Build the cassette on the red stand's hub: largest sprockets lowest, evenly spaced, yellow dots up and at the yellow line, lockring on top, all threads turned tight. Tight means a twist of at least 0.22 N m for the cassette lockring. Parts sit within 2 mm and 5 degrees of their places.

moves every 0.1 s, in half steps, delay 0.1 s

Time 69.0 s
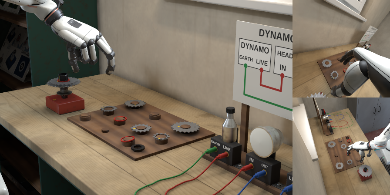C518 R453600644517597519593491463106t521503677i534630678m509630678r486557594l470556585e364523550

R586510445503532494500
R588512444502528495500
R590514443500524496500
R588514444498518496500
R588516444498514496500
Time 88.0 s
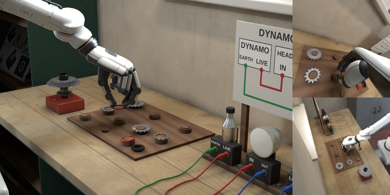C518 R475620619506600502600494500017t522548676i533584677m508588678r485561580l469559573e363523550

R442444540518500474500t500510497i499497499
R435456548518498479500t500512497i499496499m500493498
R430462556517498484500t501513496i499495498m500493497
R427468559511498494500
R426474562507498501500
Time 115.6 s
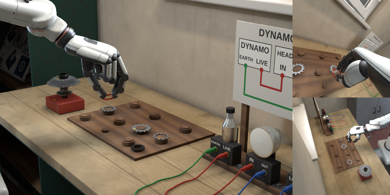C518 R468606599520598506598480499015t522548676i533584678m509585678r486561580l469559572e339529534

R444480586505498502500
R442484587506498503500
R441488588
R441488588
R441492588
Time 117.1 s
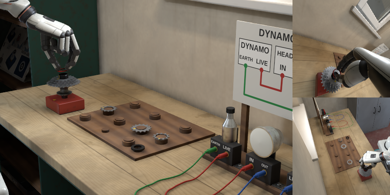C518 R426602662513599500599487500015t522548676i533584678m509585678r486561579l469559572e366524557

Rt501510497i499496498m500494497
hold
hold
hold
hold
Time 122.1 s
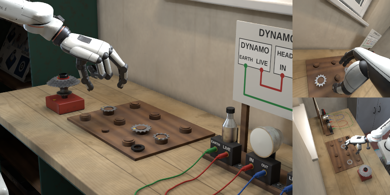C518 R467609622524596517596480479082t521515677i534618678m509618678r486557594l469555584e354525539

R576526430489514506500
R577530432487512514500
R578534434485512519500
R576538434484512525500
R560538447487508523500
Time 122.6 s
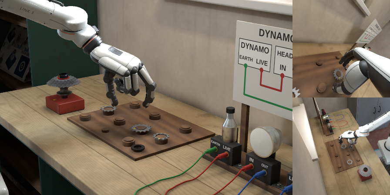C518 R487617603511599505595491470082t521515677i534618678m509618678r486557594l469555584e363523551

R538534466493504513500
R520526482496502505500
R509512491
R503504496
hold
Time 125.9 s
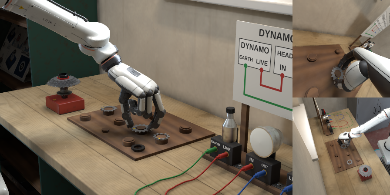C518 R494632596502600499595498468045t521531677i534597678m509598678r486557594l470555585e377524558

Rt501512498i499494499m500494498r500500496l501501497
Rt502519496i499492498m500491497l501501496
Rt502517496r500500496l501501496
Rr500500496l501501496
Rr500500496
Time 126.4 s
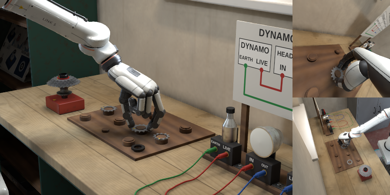C518 R494632596502600499595498468040t521535676i533594678m509597678r486557590l470556581e377524558

Rr500501496l500501497
Rr499501496l500500497
hold
Rr499501496l500501497
hold
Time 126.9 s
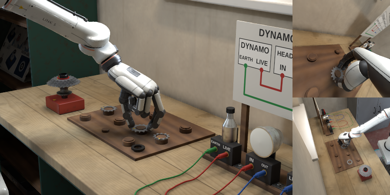C518 R493632596502600499595498468040t521535676i534595678m509597678r486558584l470557576e377524558

hold
R500490500r500502498l500501498
R498478501
R494458506
R486440512501500497500
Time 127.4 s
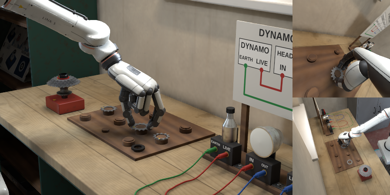C518 R494631596502600499595498468040t521535676i534595678m509597678r486559580l469559573e376524558

R467428527505498488500
R447424542508494477500
R433434554511492474500
R429448558513490473500
R426462562513488477500
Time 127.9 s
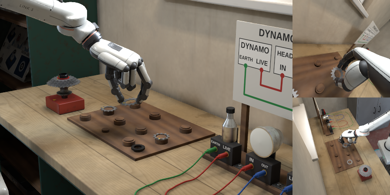C518 R483612606517598505594485470040t521535676i534595678m509597678r486560580l469560572e361523549

R424468566510488485500
R424474570508488494500
R425478572506486499500
R427482571503486501500
R426484574501486502500
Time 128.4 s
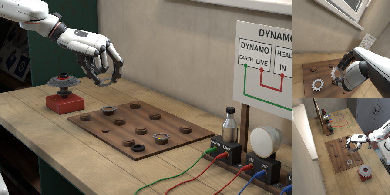C518 R465603623531594516594473478040t522535676i534595678m509597678r486560580l469560572e353525536

R424488574500486504500
R425492576499486507500
R427496575492486511500
R428498577483488516500
R429504579478490518500
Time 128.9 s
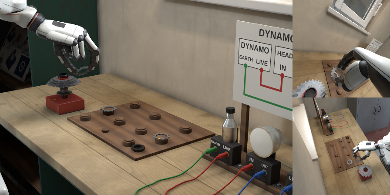C518 R442599645527595518596475490040t522535676i534595678m509597678r486560580l469560572e360524538

R436510575475490520500
R450516556480492518500
R469518535490496510500
R485514515496498505500
R494506506
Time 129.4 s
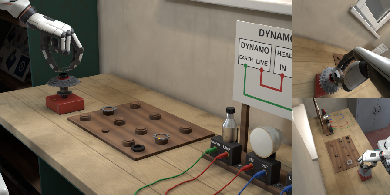C518 R426602661514599501599486500040t522535676i534595678m509597678r486560580l469560572e365523556

hold
R500500500501498502500
hold
R501498497501500502500
hold
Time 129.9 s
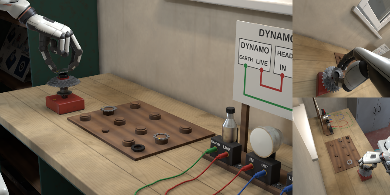C518 R425603662513599500599487501040t522535676i534595678m509597678r486560580l469559572e366524558

R501500497
R500508496500494500500
R498514492500488500500
R500512491
R500508496
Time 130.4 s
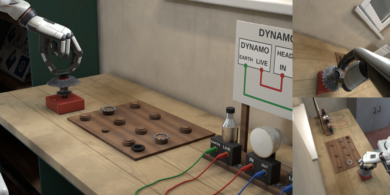C518 R425605662512599500599488505040t522535676i534595678m509597678r486560580l469559572e365523556

R501504497
R505502497
R510502497500500504500
R511500499499500507500
R510502497499500512500
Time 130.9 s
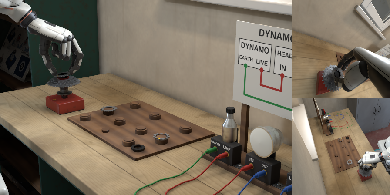C518 R426606662511599501599489506040t522534676i534594678m509597678r486560580l469560572e365523555

R508502498499500514500
R505504497499500512500
R501506497499500507500
R499508498
R499508498
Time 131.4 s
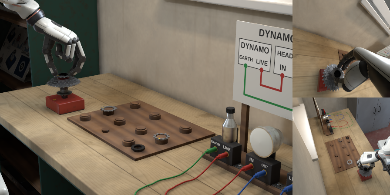C518 R427607662501600500600499507040t522534676i534594678m509597678r486560580l469560572e366523557

R501506497
hold
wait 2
Rr500501500
Rt501509498i499500499m499498498r500500502l501499502
Rt500495500i500512500m500509499r500498509l501498507
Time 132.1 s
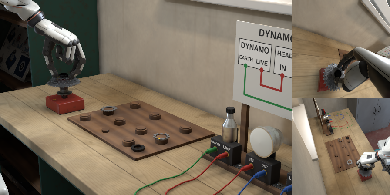C518 R427609662500600500600500507040t522534676i534594678m509597678r486560580l469560572e366523557

Rt500486501i500519501m500516500r500498508l502496509
R501498497t500483501i501520501m500517501r500498510l501497509
Rt500486500i500510500r500499507
Rt500495500m500503500r500499504
Rr500500502l500500502
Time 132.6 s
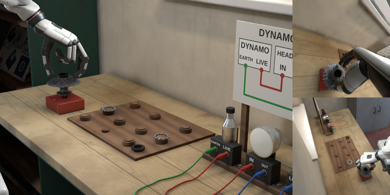C518 R427609662500600500600500506074t521519677i534614678m509614678r486557592l470555583e366523557

Rt500501500
hold
R501494497
R501478497
R503462496500502500500
R509460491504510498500
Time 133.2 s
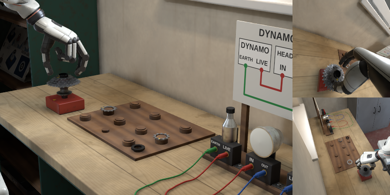C518 R427606662500600500600500506075t521518677i533614678m509614678r486557594l470555585e366523557

R516468487507518496500
R519480485509526495500
R519492485509532495500
R519498485509532495500
R519500485511532494500
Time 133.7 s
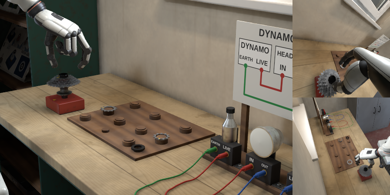C518 R431600659504600507599497484075t521518677i533615678m509614678r486557594l470555585e366523556

R518500483511534494500
R518502483509534495500
R519504485508532498500
R523504483507532501500
R525504482507534501500
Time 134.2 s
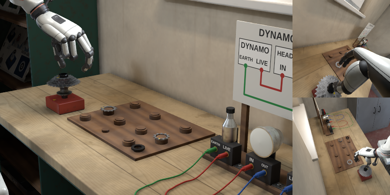C518 R437600656511598515588497453075t521518677i533615678m509614678r486557594l470555585e367524559

R526506484504534500500
R527508483503534501500
R533510480504534503500
R541514476502534504500
R552522470500532504500
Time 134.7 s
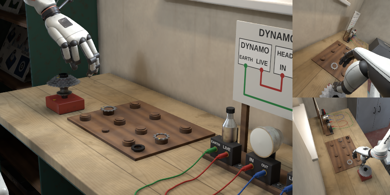C518 R445603651515598516568501427075t521518677i533615678m509614678r486557594l470555585e371525567

R564536463494520506500
R572546461487506509500
R571558462481502515500
R559562471478500518500
R536554483486498512500
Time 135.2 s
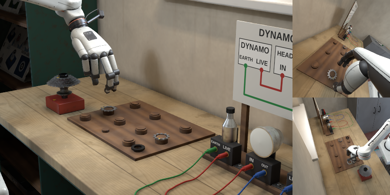C518 R463615641505600503558499418075t521518677i533615678m509614678r486557594l470555585e380529577

R515542490496500505500
R502524495500500500500
R501510497
R499500498
hold
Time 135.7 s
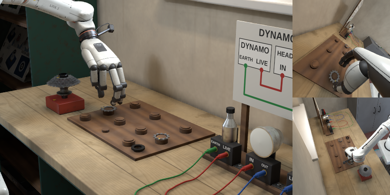C518 R466624640501600499558498419075t521518677i533615678m509614678r486557594l470555585e386532583

hold
hold
R497510499t500503500i500497500m500497500
R494522501t500508500i500492500m500492500
R494526501t500512500i500488500m500488500
R497524499t500509499i500496500m500496499r500500499l501501499
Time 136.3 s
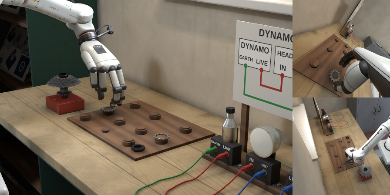C518 R466626640501600499559498419069t522521677i533611678m509611678r486557594l470555585e386532583

R501518497t500499500i500499500m500499500r500499500l501500500
R500512496500500500500t500502500i500498500m500498500
R498506496t500509499i500494499m500494499r500500499l500500499
Rt502525495i499487498m499488497r500500496l500500496
Rt499500500i500501500m500500501r500501500l500501500
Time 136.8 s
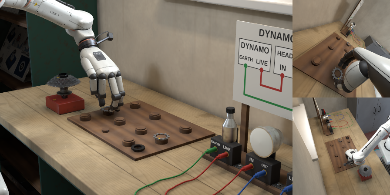C518 R465631640501600498559498419051t522531676i533603678m509603677r486557594l470555585e387533585

Ri500503501r500500502l500500501
Rt499488502
Rt500491502m500501500
Rt500501500i500498500m500496499
Rt500510500i500492500m500490500
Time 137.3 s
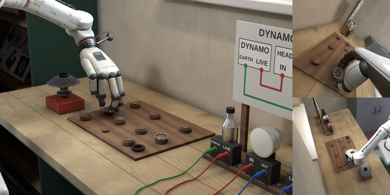C518 R465631640501600498559498419051t521530676i533602678m509602678r486557594l470556584e387533585

Rt500505499i500497500m500498500
Rt501506499m500500499r500500499
Rt501509498i500498499m500497498r500501496l500500497
Rt501510499i500496500m500495499r500500496
Rt501508499i500496499r500500496l501501496
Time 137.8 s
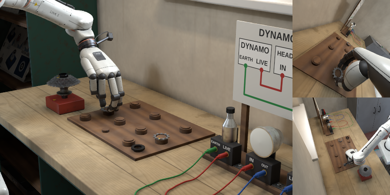C518 R465631640501600498559498419039t521537676i533598678m509598677r486557593l470556584e387533585

Rt500506499i500497500m500496499r500500496l501501496
Rt501507498i500497499m500495498r500500496
Rt501508498r499501496l500501497
Rt501509498i499497499m500494498l500501498
hold
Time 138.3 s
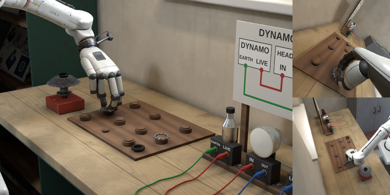C518 R465631640501600499559498419033t522541676i534594677m509596678r486557587l470557578e387533584

Rt501511498i499497500m500493498r500501497l500501498
R501498497
R501490497t501513497i499496499m500492497r500501497l500501498
R499478498
R496458500t501514496i500495499r500502498l501501498
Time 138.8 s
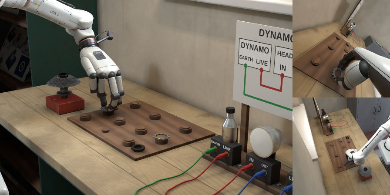C518 R465630640501600498559498419033t522541676i533594677m509596678r486559582l469559574e387533584

R490440503501498497500
R479426507506490490500
R465424512510482485500r499501498l500500499
R459432513513476482500
R458448515513474482500
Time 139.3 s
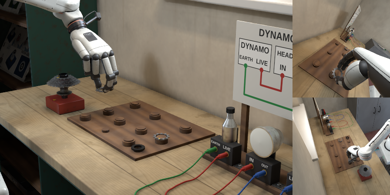C518 R460613643509599504566497425033t522541676i534594678m509597678r486560580l469560572e380528576

R457458516509472484500
R456464519506470486500
R454470520503468489500
R453474523501468493500
R453478523497468495500
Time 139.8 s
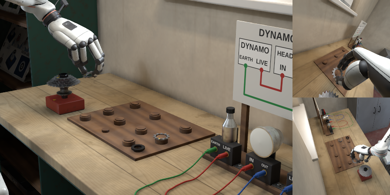C518 R449602649520597515584491447033t522541676i534594678m509597678r485561579l469560572e368524560

R453482523494466494500
R454484524494466494500
R456488524492466498500
R458494523488468502500
R459496524484470504500
